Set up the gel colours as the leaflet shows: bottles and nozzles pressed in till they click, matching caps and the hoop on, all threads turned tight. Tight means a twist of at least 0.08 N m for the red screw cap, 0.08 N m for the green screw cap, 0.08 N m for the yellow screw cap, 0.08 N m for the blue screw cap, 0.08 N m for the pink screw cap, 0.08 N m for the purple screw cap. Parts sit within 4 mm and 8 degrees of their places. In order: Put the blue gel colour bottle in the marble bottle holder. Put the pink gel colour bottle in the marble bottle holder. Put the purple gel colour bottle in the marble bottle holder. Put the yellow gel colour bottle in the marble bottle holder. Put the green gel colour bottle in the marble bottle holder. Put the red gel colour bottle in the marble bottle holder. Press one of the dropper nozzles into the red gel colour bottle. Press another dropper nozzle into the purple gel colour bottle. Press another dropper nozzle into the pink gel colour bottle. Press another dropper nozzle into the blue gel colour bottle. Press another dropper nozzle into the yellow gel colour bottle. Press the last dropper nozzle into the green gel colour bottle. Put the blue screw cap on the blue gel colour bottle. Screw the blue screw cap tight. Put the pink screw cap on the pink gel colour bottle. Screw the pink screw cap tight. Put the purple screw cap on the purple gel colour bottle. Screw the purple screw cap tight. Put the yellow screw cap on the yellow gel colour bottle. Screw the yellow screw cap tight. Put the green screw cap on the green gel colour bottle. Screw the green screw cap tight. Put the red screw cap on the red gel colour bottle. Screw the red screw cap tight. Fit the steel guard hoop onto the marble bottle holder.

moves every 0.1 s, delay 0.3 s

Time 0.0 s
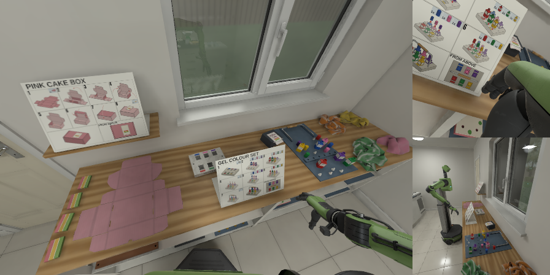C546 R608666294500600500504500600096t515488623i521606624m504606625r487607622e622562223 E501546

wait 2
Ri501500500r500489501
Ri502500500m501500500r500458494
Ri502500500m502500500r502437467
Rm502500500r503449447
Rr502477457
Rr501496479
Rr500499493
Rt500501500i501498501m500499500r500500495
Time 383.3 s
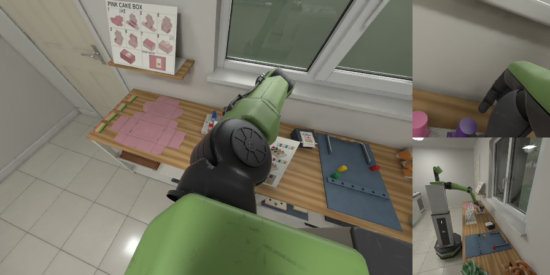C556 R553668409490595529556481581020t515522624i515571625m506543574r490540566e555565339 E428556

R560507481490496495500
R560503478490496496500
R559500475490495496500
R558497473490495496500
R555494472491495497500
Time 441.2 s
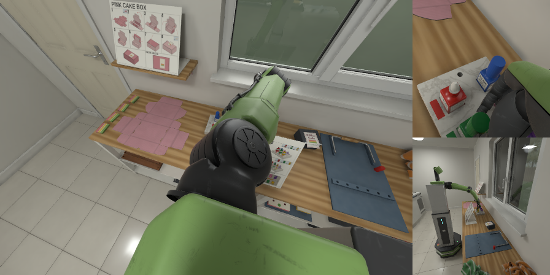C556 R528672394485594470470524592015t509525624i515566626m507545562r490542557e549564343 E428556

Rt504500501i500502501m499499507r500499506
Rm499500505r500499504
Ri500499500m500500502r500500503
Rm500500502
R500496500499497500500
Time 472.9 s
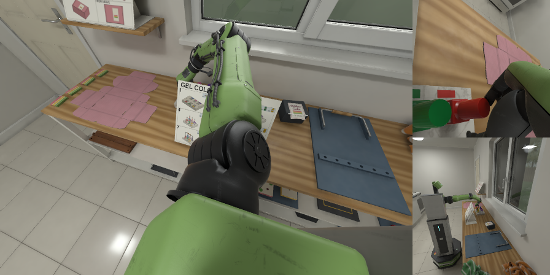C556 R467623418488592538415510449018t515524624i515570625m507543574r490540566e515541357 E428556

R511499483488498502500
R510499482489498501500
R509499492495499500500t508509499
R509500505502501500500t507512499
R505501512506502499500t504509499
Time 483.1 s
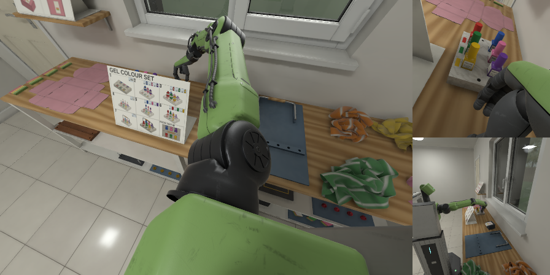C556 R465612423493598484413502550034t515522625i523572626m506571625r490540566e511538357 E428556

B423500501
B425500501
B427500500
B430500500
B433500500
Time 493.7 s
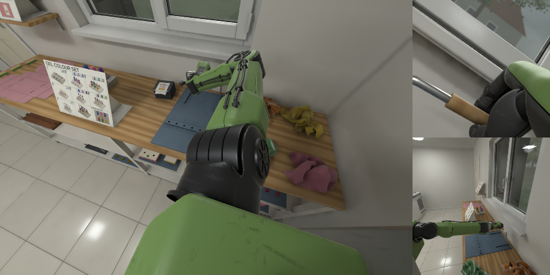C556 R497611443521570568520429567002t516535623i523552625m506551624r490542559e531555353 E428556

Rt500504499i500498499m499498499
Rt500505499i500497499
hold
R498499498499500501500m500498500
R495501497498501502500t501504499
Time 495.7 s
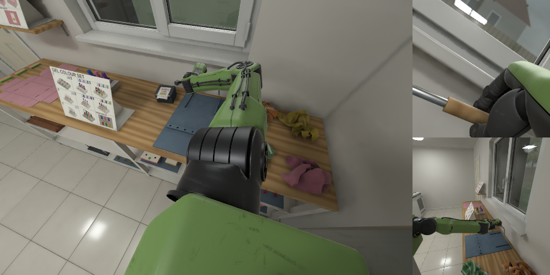C556 R491613440518576563525435572000t515536624i524551625m506550625r490542559e532562351 E428556

R501480499t502505499e501479499
R501488499e501486499
hold
hold
hold
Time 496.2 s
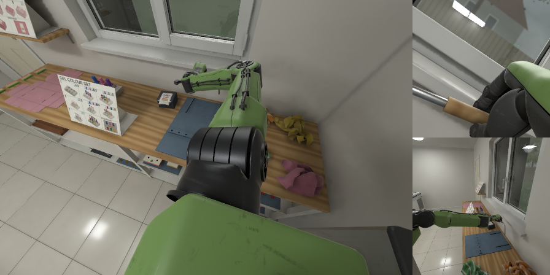C556 R491614440518576563525435572000t515536624i524551625m506550625r490542559e532563351 E428556

hold
hold
B502500500
B506500500
B512500500
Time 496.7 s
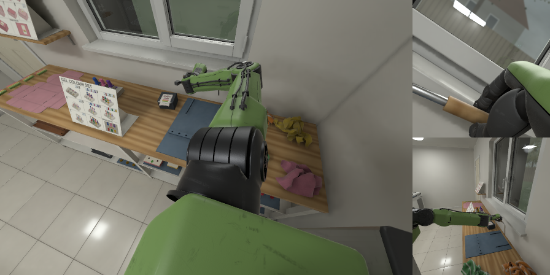C556 R491614440518576562525435572000t516536624i524551625m506550625r490542559e532563351 E428556

B519500500
B526500500
B533500500
B539500500
B544500500
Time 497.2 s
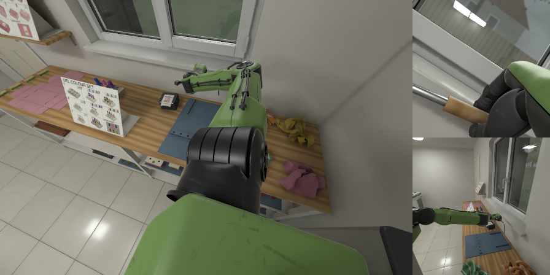C556 R491614440518576563525435572000t516536624i524551625m506550625r490542559e530563352 E428556

R499500500 B550500500
B555500500
B559500499
B563500499
B567500500
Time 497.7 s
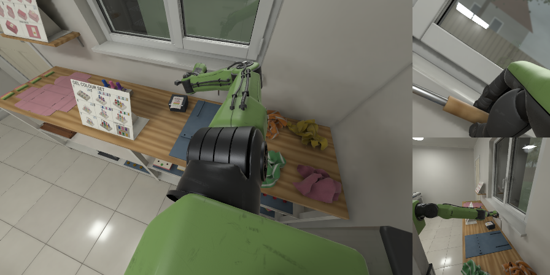C556 R491614440518576563525435572000t516536624i524551625m506550625r490542559e528563352 E428556

B570500500
B573500500
B575500499
B577500500
B577500500
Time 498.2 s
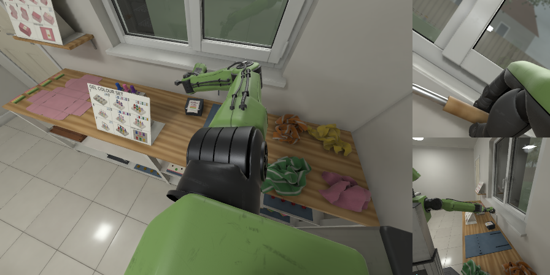C556 R491614440518576563525435572000t516536624i524551625m506550625r490542559e528563353 E428556

B577500500
B577500499
B576500499
B575500499
B573500500
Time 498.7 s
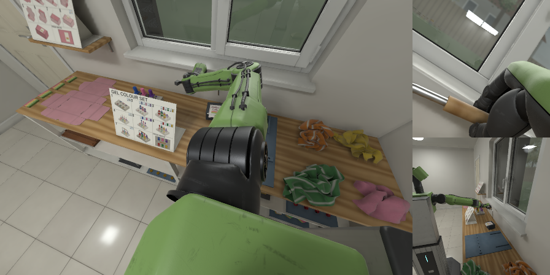C556 R491614440518576563525435572000t516536624i524551625m506550625r490542559e528563353 E428556

B570500500
B567500500
B563500500
B560500500
B554500500
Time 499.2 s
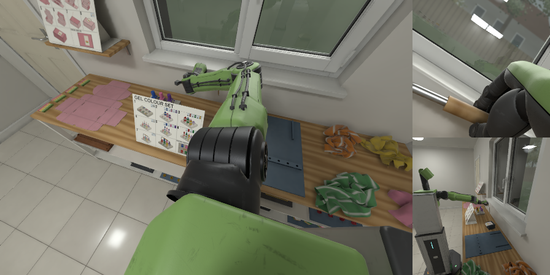C556 R492614440518576562525435572000t516536624i524551625m506550625r490542559e529563352 E428556

B549500499
B544500499
B539500500
B533500500
B526500500
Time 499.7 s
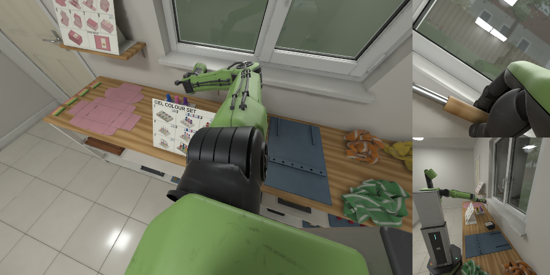C556 R492614440518576562525435572000t516536624i524551625m506550625r490542559e530563352 E428556

B520500500
B513500500
B506500500
hold
hold
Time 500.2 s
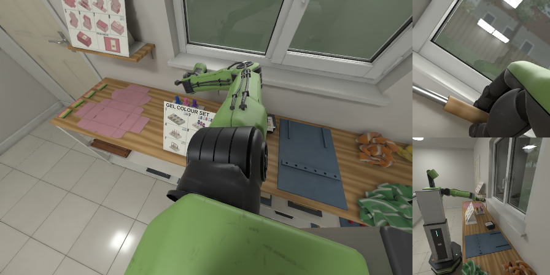C556 R492614440518576562525435572000t516536624i524551625m506550625r490542559e532563351 E428556

R495501498498501502500
R486504497495503505500
R478507496491505507500
R473508495488506507500
R470511496486506506500
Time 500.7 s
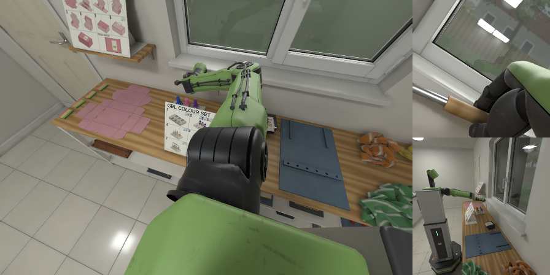C556 R490615440517578561527437573000t516536624i524551625m506550624r490542559e531568351 E428556

R469514497484505506500
R470521497481505505500
R471527496479504505500t500505498
R475530494480503504500
R480529493483502503500
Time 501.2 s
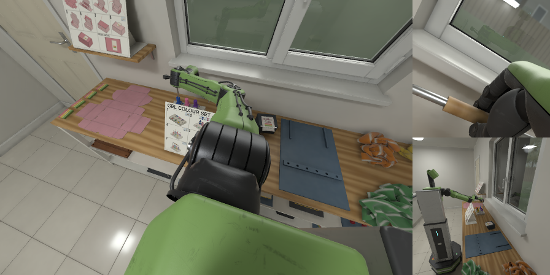C556 R476621437512592538541460582000t516536624i524551625m506549624r490542559e512585347 E428556

R486523493487501502500
R491516494492501502500
R496507496496501501500
R499502498
hold
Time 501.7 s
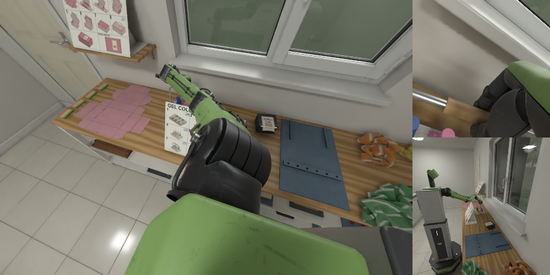C556 R465636433507599508547490588000t515537623i524551625m506549624r490542559e493587346 E428556

Rt501503500m500499500
Rt501504499i499496499m500498499
R499502498499501501500t502511496i498493497m500495497
R499505496499502501500t503518493i497490496m499492496r500500499
R499506498498502501500m499493496r500500498
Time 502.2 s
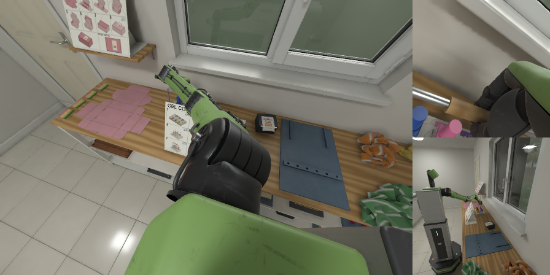C556 R464637433507600506547492588000t516538623i523550625m506549624r490542559e492586346 E428556

R500505500498501501500i498490496r500501498
R500502501498500501500
Ri497489495r500501499
Rt502517493
hold
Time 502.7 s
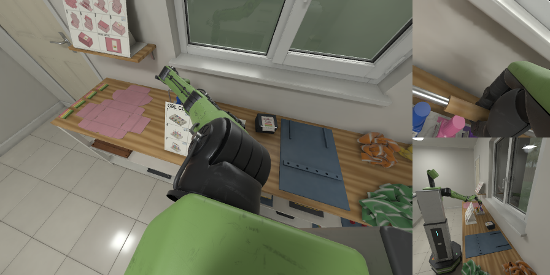C556 R464640432505600503549495587000t516540623i524549625m505546623r490543557e489586346 E428556

R501499500
R501500502500501501500
R502501504499502502500
R502501505498502503500
R501501505498502503500
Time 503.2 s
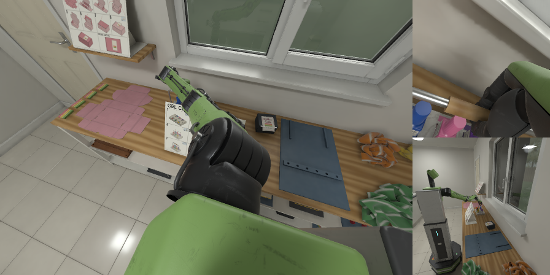C556 R464640432505600502549496587000t515540623i522550625m505546623r490543556e489585346 E428556

R501502504499502503500
R501503502499502502500
R500505499500501501500
R499507497502500500500
hold
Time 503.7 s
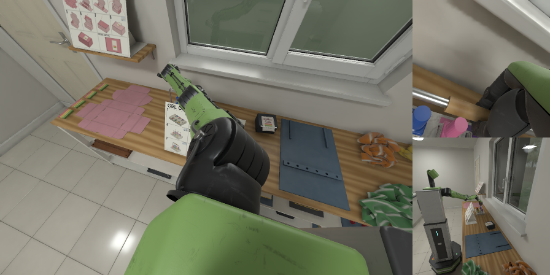C556 R465642434500600499553501585000t515540623i522550625m505546623r490543556e485581347 E428556

R500502499
hold
hold
R500499501
R500500502499499501500
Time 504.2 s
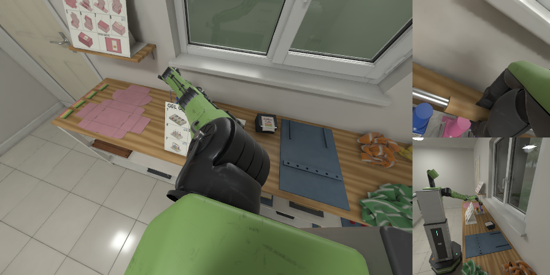C556 R465644434500600501553499585000t515540623i522550625m505546623r490543556e486583347 E428556

R500500503498498501500
R500500503498498501500
R500500502499499501500
hold
hold
Rt502516493m500495498
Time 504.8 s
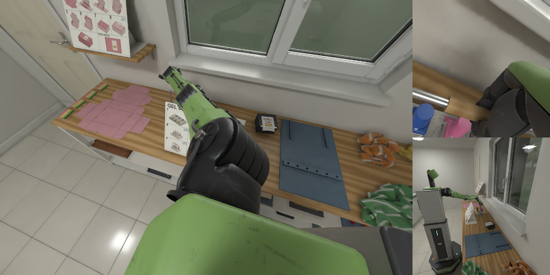C556 R465644435498600498551502586000t515540623i522550625m505546623r490543556e484580347 E428556

hold
hold
R500500500
R500502499
R500503499
R500504498501500500500
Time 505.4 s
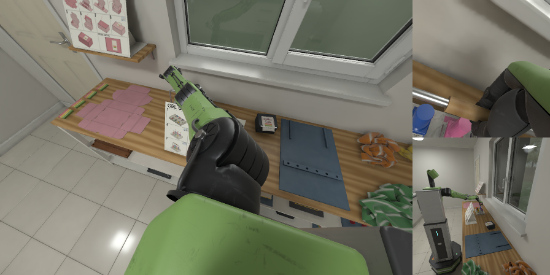C556 R465644435498600498551502586000t515540622i522549625m505546623r490543556e484580348 E428556

R500504498
hold
hold
hold
R497503494494500501500
